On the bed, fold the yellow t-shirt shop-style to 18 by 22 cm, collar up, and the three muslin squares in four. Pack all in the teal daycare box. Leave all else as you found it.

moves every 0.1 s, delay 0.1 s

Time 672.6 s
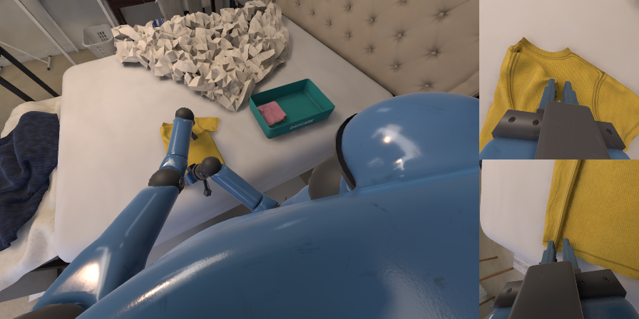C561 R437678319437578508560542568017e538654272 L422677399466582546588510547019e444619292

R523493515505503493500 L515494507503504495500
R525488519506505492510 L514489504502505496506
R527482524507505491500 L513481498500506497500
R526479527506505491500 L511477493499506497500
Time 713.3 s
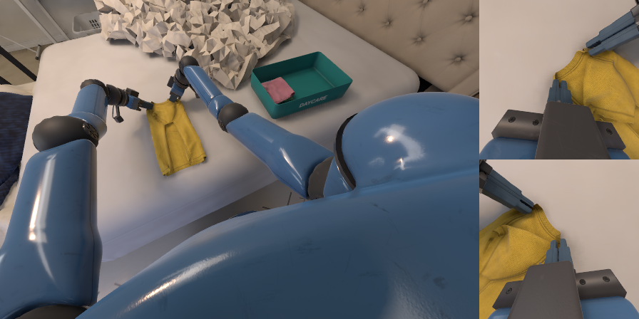C561 R415641413439579512511494599006e495598339 L392642402533579552583502445003e406573303

R499503501500500500495
hold
R500502501
hold
hold
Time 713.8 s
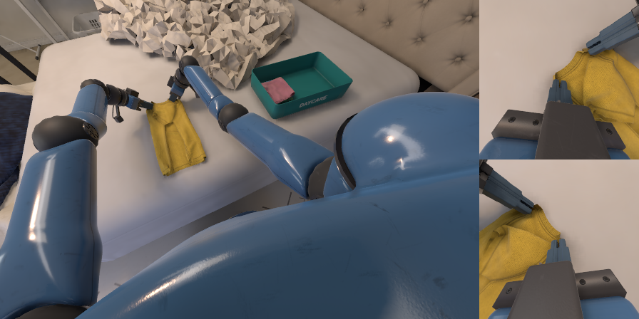C561 R415641413439578512511493599003e495598339 L392642402533579552583502445003e406573303

hold
R499502501500500500506
hold
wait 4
R499503500500500500495
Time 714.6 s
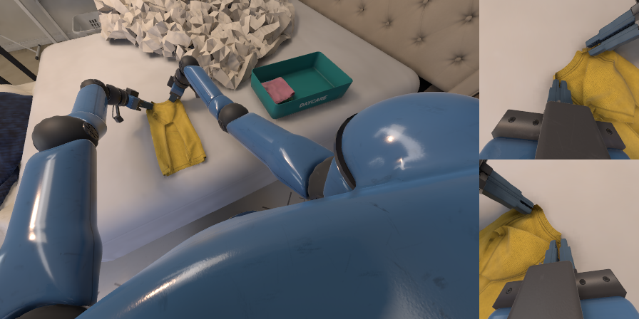C561 R415641413439578512511493599009e495598339 L392642402533579552583502445003e406573303

hold
hold
R500502501
hold
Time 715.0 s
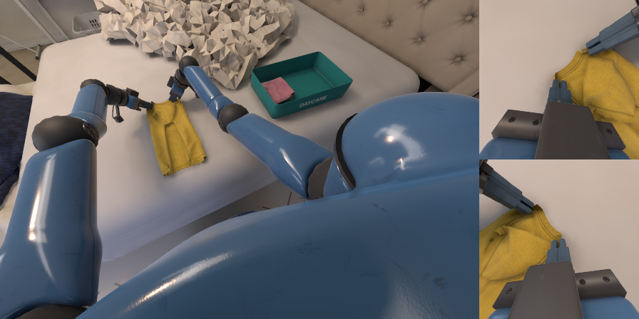C561 R415641413439578512511493599004e495599339 L392642402533579552583502445003e406573303

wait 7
R499504501499500499500
hold
hold
hold
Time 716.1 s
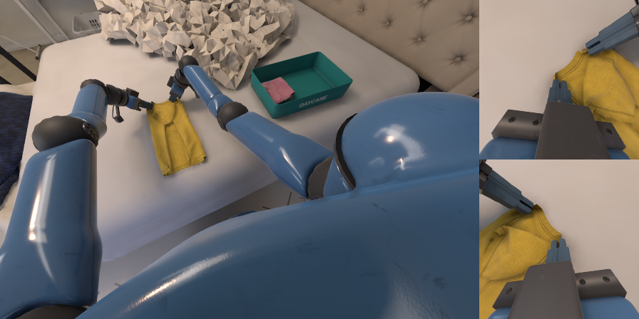C561 R415641413440579511511494599004e495597340 L392642402533579552583502445003e406573303

hold
R500499501e499494501 L500502501e501497500
R500492501e499486501 L500495501e501490500
R499485501e499481501 L500488501e500483500
R500484500e499483501 L500485500e500481501
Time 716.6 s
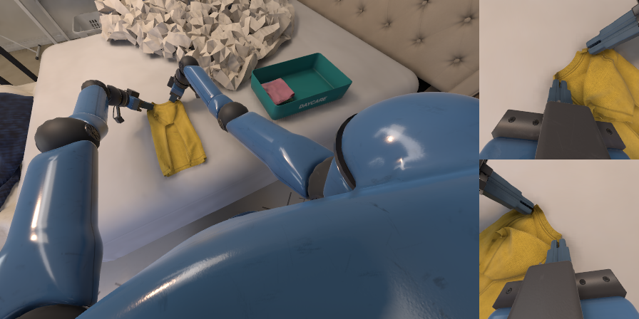C561 R415642412440579511511494599004e495597339 L392643401533579552583502445003e406575302

R500490499e499490501 L500490500
R500498500
hold
hold
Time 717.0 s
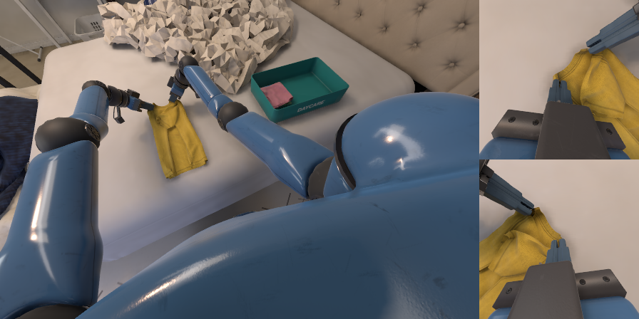C561 R415642413440579511511494599004e495597339 L392643402533579552583502445003e406574303

hold
hold
hold
hold
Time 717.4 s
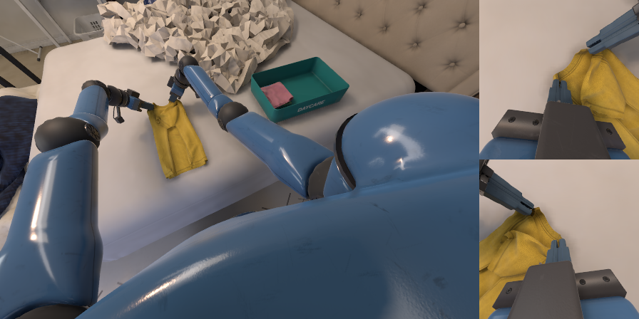C561 R415642413440579511511494599004e495597339 L392643402533579552583502445003e406574302

hold
L499501502
L499501503
L498502503502500501500
L498501504e500509498
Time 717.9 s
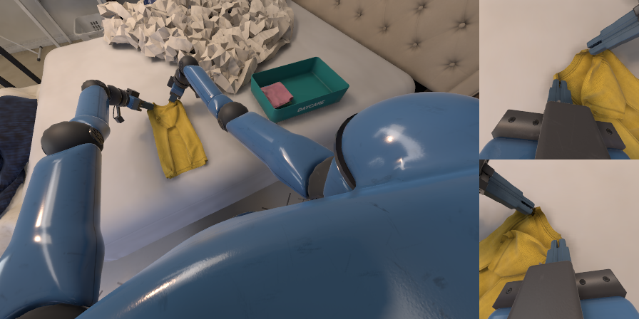C561 R415642413440579511511494599004e495597339 L392643402533579552583502445003e406578302

R500501500 L498500504502500501500e502525496
L499501502502500501500
L500500501503500501500
L500500499
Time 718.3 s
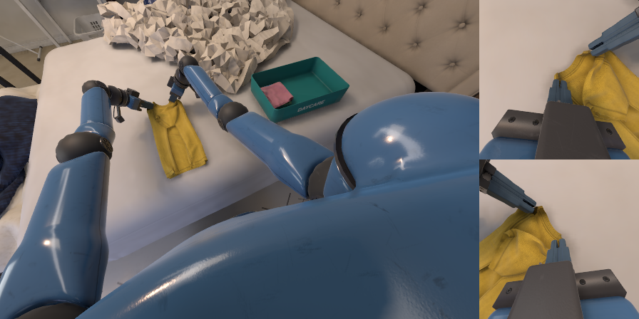C561 R415642413440579511511494599004e495597339 L391643403531578554583505445003e407586300

L501500497502500501500
L501499495502500501500
L502500494502500501500
L501499495
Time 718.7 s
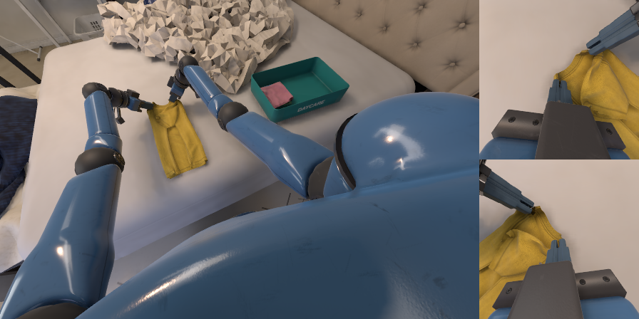C561 R415642413440579511511494599004e495597339 L392642402530577557583507445003e409598297

L502500497501500501500
L501501498
hold
hold
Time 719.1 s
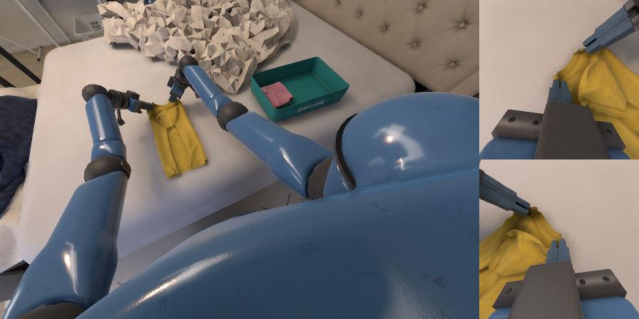C561 R415642413440579511511494599004e495597339 L392642400529576558583509445003e410603294

R501500498 L501500498
R503499495501499499500 L503498495500501501500
R505497490503498499500 L505497491501501502500
R507495487503498499500 L506495487501501503500
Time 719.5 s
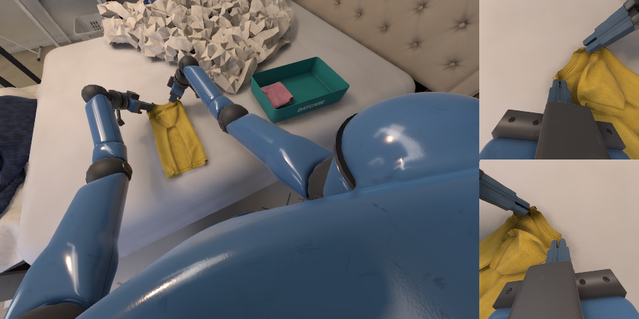C561 R416641412440579512510493599004e496600338 L393641399529576558583510445003e410605293

R509494484503497499500 L508494483501502504500
R509493483504497499500 L508493482501503504500
R509495483504498499500 L508495484501503503500
R508496485503498499500 L507495486501502503500
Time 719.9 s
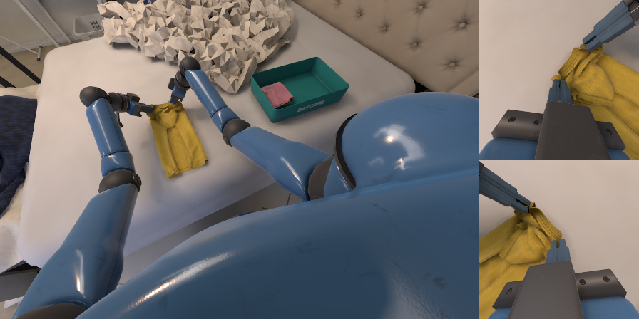C561 R419638405441579514507488599004e498611333 L396638392527577558581515443003e413615288

R505497489502498499500 L505497490501501502500
R503498494 L503498494501501501500
R502500497 L502500497500501501500
R501500499500499500500 L501501499
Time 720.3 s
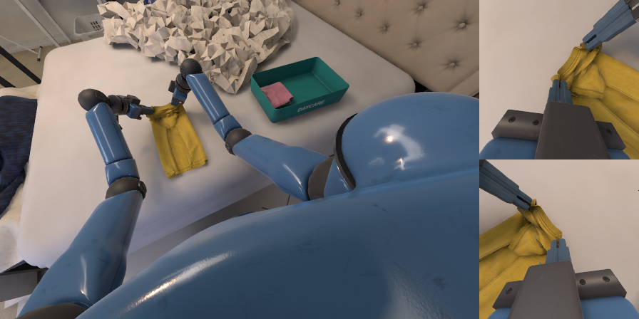C561 R422636400441580515504484599004e500617329 L398636388526577559579519441003e415620285

hold
hold
R500501500
hold
hold
R500500499
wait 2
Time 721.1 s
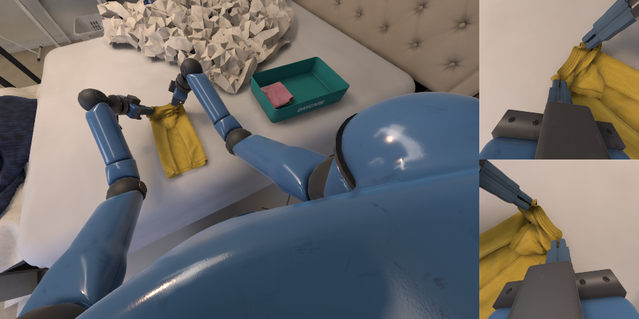C561 R422636400441580515503484599004e500617329 L398636387526577559579519441003e415620285

hold
R500498500 L500498500
R500492500e500491500 L500492500e499490501
R500484500e500483500 L500484499e499482501
R501477500e499478501 L500477499e499477501
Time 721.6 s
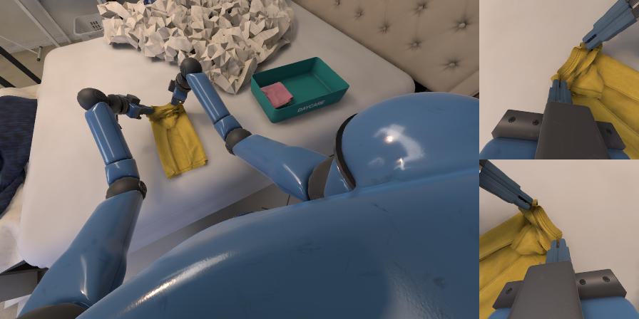C561 R422636399441580515503484599004e500617329 L398636387526577558579519441003e415620285

R501476499e499478501 L500477499e499477502
R500479500e499478501 L500479500e499478501
R500482500e499479501 L500481500e500479501
R500483500e500480500 L500482500e500479501
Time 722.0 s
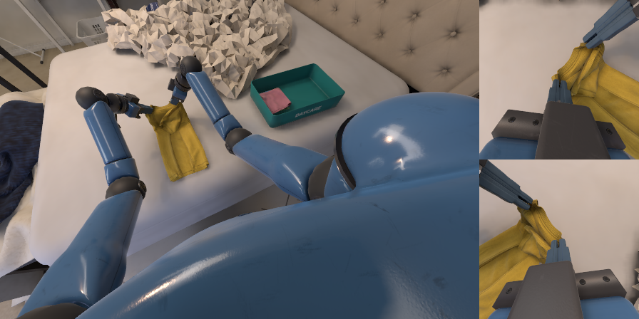C561 R422634400441580515503484599004e500617329 L398634387526577559579519441003e415619286

R500484500e500480500 L500484500e500480500
R500490500e500484499 L500490500e500483499
hold
R500501500
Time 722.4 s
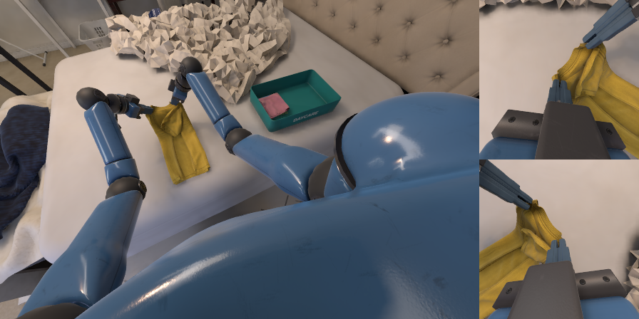C561 R422635400441580515503484599004e500617329 L398635388526577559578519441003e415620285

hold
hold
hold
hold
